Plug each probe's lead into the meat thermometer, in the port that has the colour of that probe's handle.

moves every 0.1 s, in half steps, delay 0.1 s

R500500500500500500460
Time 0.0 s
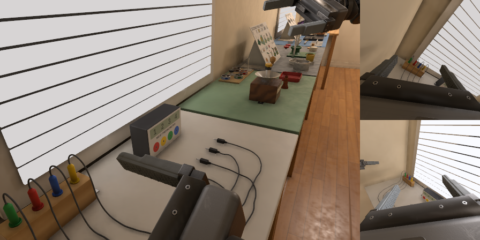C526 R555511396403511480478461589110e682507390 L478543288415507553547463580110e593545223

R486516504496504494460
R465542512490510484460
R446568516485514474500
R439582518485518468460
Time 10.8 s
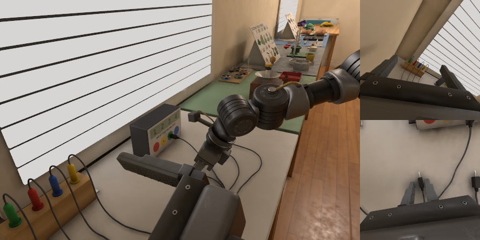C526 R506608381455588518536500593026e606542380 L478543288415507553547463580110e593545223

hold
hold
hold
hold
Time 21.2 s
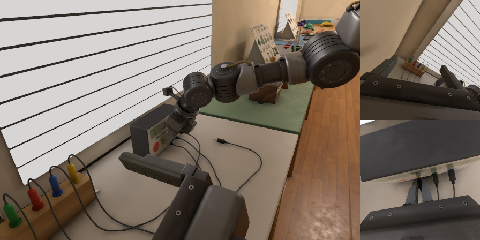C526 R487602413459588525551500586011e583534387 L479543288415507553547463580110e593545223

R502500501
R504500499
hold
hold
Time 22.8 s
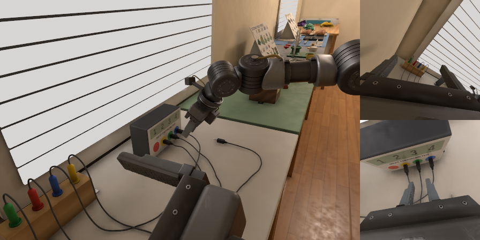C526 R511595417457586526551500586030e610539387 L478543288415507553547463580110e593545223

R601510526
R591510523499498502500e584496500
R578510519e570496497
R551506512
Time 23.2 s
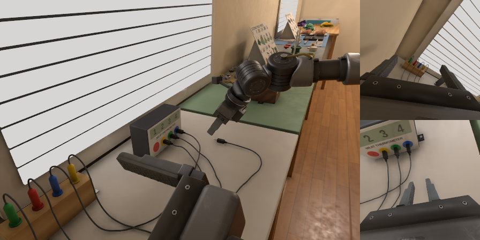C526 R528597421456586525550500587030e627539387 L478543288415507553547463580110e593545223

R525502508
R508500502
hold
hold
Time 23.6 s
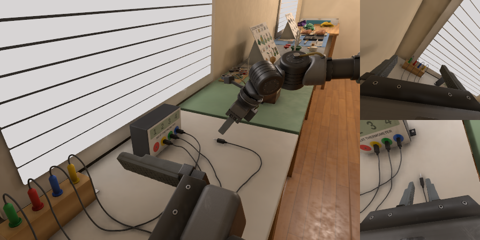C526 R533597422456586525550500587030e630538388 L478543288415507553547463580110e593545223

hold
R497522501501502498496
R492542504499502496500
R492550504497502495500
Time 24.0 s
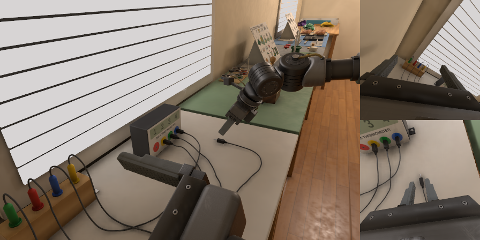C526 R532601422457587526551500586026e628538388 L478543288415507553547463580110e593545223

R495542503
R498532499
R500518500
R500506500
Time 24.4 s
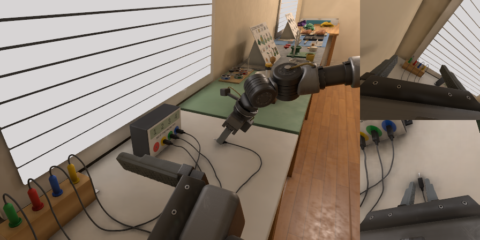C526 R532608423458587525551500586026e625539388 L478543288415507553547463580110e593545223

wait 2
R500500500500500500474
hold
R500502500
Re496502492
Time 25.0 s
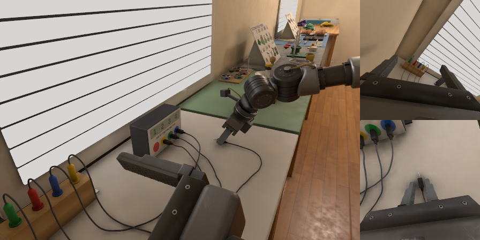C526 R532608423458587525551500586025e625539388 L478543288415507553547463580110e593545223

hold
hold
hold
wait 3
R488474492
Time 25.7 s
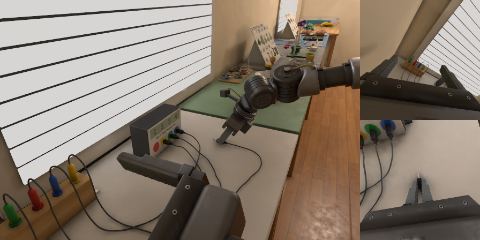C526 R532608423458587525551500586011e625539387 L478543288415507553547463580110e593544223

R471448484
R450434471
R437440461
R424458450e440510483
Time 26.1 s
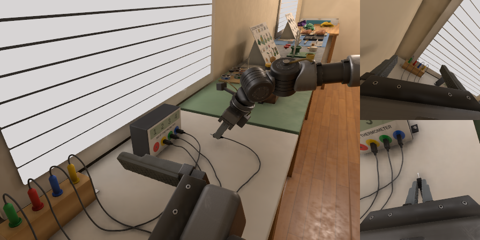C526 R525599419458587525551500586011e620539387 L478543288415507553547463580110e593544223

R417474444e433508485
R414494441e432502491
R415504443501500503500e428496494
R412514447
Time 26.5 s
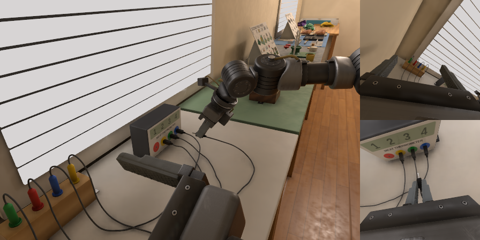C526 R507595407458587525551500586011e606540385 L478543288415507552547463580110e593545223

R414520455
R419528472
R432532491
R453524504
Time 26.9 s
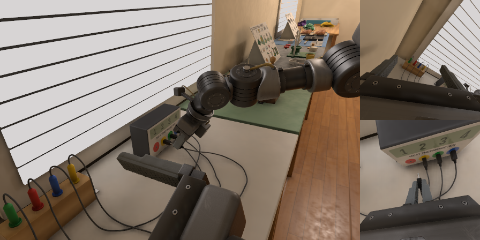C526 R492600401458587526551500586011e590537383 L478543288415507552547463580110e593544223

R472512510
R487504508
R492500506
hold
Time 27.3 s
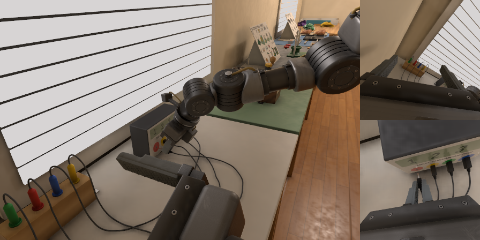C526 R486602402457587525551500586011e585536383 L478543288415507553547463580110e593544223

hold
hold
hold
hold
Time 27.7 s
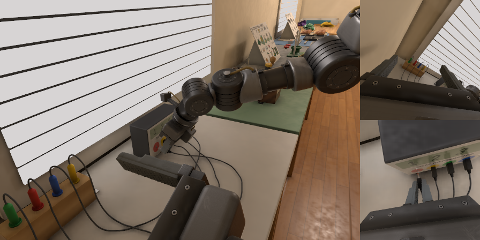C526 R486602402457587525551500586011e585536383 L478543288415507553547463580110e593544223

R497500501
R495500503
R492498504
R489498507
R484498510
